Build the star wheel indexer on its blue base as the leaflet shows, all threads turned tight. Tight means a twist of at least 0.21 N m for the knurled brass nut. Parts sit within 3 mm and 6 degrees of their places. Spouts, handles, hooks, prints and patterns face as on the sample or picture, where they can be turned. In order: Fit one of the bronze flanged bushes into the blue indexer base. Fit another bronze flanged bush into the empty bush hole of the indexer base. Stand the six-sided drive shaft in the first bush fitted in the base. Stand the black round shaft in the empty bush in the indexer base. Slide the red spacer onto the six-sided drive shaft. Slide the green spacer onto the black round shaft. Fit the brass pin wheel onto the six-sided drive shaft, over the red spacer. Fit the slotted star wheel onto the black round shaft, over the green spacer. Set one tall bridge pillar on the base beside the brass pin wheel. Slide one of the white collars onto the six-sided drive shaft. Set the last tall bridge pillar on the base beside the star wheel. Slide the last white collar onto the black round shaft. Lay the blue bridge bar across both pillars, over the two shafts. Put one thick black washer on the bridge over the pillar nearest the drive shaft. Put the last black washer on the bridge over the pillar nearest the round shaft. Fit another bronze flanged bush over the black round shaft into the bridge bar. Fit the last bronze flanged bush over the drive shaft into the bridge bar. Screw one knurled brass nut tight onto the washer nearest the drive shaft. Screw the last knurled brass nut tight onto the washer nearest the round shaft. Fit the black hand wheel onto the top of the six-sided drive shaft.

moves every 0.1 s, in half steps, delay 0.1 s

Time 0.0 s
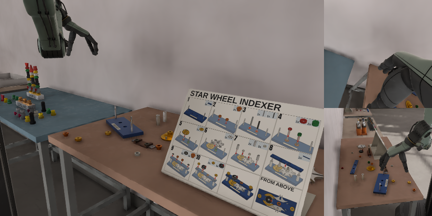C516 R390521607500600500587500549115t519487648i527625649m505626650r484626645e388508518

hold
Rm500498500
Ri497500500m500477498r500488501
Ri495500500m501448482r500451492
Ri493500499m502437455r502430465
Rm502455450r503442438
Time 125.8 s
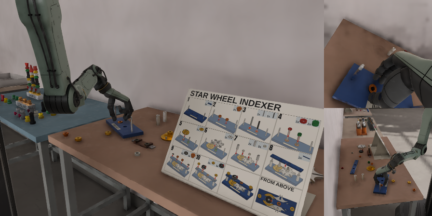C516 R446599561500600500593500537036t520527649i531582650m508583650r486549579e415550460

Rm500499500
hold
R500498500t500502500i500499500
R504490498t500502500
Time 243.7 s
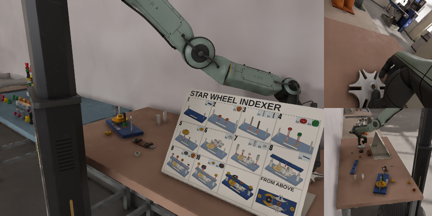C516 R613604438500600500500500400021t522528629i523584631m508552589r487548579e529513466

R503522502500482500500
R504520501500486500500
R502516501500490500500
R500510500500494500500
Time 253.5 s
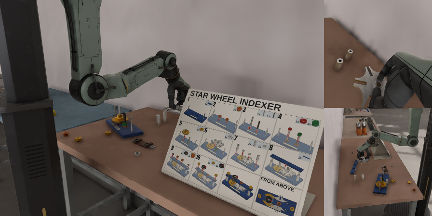C516 R514580537500600500551500586009t522535629i524571632m508555576r487551567e441540452

R458494520502462501500
R457494517501462503500
R456494516501464503500
R456494516499464502500
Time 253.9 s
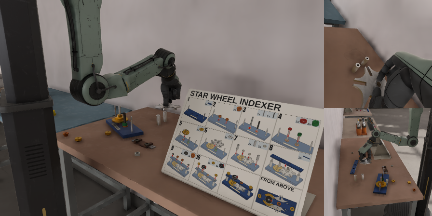C516 R506579541500600500528500596009t522535629i525571632m508555576r487551567e441540452

R454496515500464500500
R455496514502464501500
R455496511501464503500
R455496511499462502500
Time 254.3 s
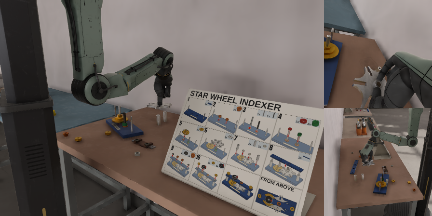C516 R496578544500600500501500600009t522535629i525571632m508555576r487551567e442540453

R453496510499462502500
R453496510499464502500
R454496508502464501500
R452498507502464501500
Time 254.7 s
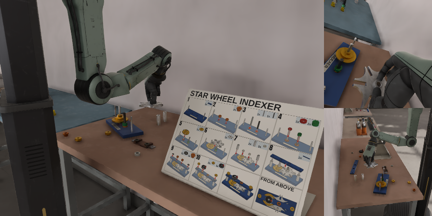C516 R485578546500600500472500596009t522535629i525571632m508555576r487551567e444540455

R453498505499464502500
R453500505499462502500
R452500504499462502500
R453500502499464502500
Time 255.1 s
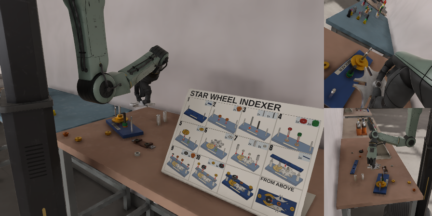C516 R473578547500600500443501582009t522535629i525571632m508555576r487551567e446540458

R454502501502464501500
R452504500502464501500
R452504500499464502500
R453506498499464502500
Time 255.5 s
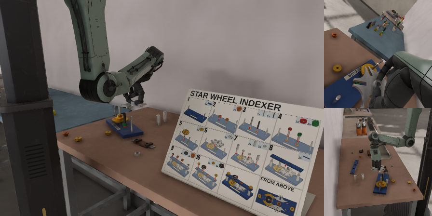C516 R464578548500600500425500566009t522535629i525571632m508555576r487551567e447540459

R457510496500466500500
R462512496500468500500
R471512497499474502500
R481514497499480502500
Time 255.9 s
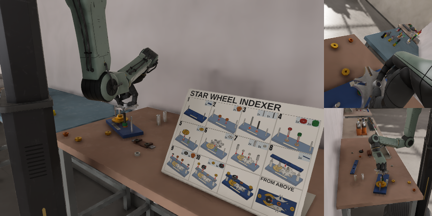C516 R454581547501600500410501543009t522535629i525571632m508555576r487551567e448540462

R489512498501486503500
R496508499502492501500
hold
hold
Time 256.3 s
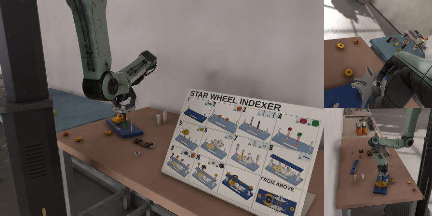C516 R453583547500600500407500536009t522535629i525571632m508555576r487551567e448540463

hold
R503502499499504502500
R503504499500508500500
R503510499500508500500
R501516498500508500500
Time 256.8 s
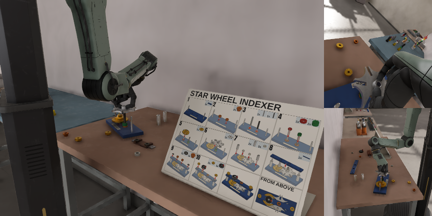C516 R453584547500600500408500539009t522535629i525571632m508555576r487551567e447540463

R500518500
R500516500
R500508500
hold
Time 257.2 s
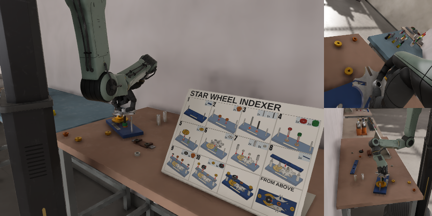C516 R453588547500600500409500542009t522535629i525571632m508555576r487551567e447540461

hold
R501508498
R502518497
R502526497
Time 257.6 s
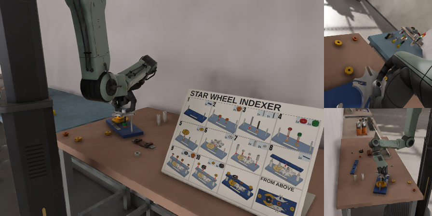C516 R454589546500600500409500542009t522535629i525571632m508555576r487551567e447540461

R501530498
R501530498
R501528498
R501522498
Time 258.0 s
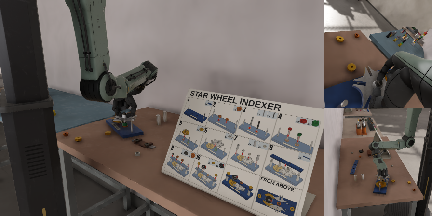C516 R454595546499600500409499542009t522535629i525571631m508555576r487551567e447540461

R501516498t501504497
R501512498
hold
R501502498
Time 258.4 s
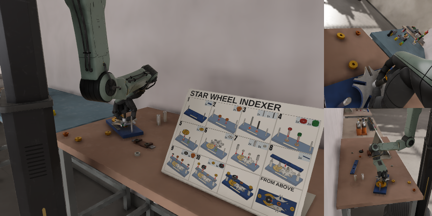C516 R454599546499600500409499542009t523535629i525571631m508555576r487551567e447540460

hold
hold
R500498500
hold
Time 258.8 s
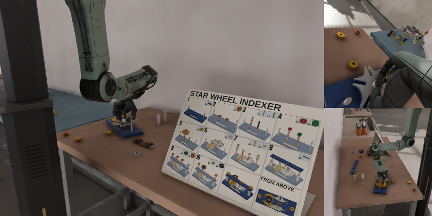C516 R454599546500600500409499542009t523535629i525571631m508555576r487551567e447540460

hold
hold
R501500498t499503498i502488493
Rt500501499i501495498
Rt500499500i499500500
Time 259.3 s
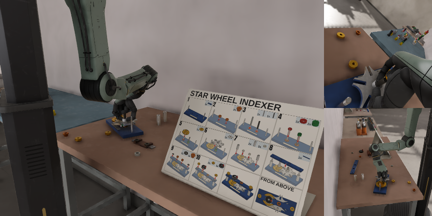C516 R454599546500600500409500542009t523535630i525571631m508555576r487551567e447540461

Ri499501500
Rt500499500
Ri500501500
Rt500498500i500502500
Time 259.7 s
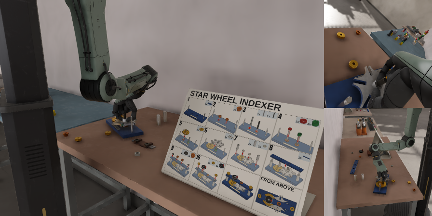C516 R454599546500600500409500542011t523533630i524573632m508555576r487551567e447540460

Rt500494499i500507499m500499503r500499502
Rt500493500i499511498m500498508r500498506
Rt500497499i499507499m500498509r500499506
Rt499501499i499502500m500499508r500499507
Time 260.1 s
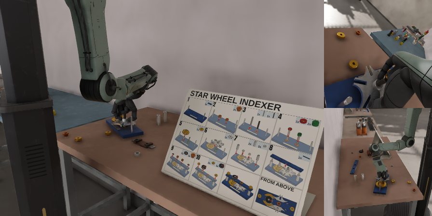C516 R454599546500600500409500542020t523528629i524580631m508553579r487550570e447540460

Rt499503499m500500506r500499506
Rt500503500r500499505
Rt500502500r500499503
hold
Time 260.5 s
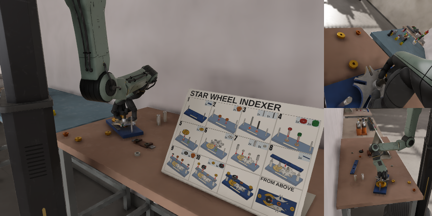C516 R454599546500600500409500542019t522529629i523582631m508552589r487549578e447540460

Rt500499500i500502500r500500501
R500492500m500500501
R499482497
R499466497
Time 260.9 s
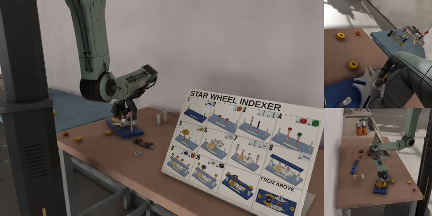C516 R454598546500600500409500542020t522529629i523584631m508552589r487548580e447540460

R501452498
R503450502498504499500
R507458504498508499500
R522470510500512500500
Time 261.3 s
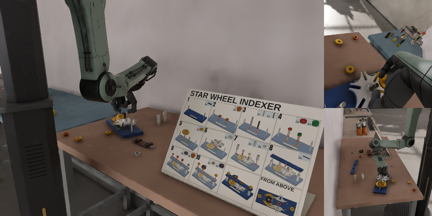C516 R454588546500600500410500544020t522529629i523584631m508552590r487548580e446540460

R541482518499518502500
R559492527499526502500
R572498533500532500500
R576504534501534498500
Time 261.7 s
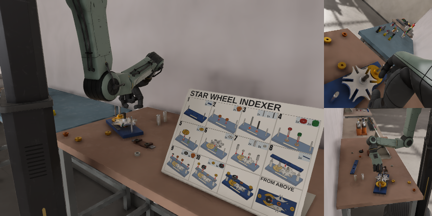C516 R467585552499600500421500561020t522529629i523584631m508552590r487548580e450540465

R578510535501534498500
R578514535501534498500
R576516534501534498500
R571518530499532497500
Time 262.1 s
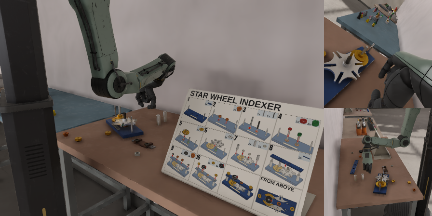C516 R481587558499600500437500577020t522529629i523584631m508552590r487548580e454539469

R565520529499530497500
R549522523501526498500
R535524516501520498500
R521520509501512498500
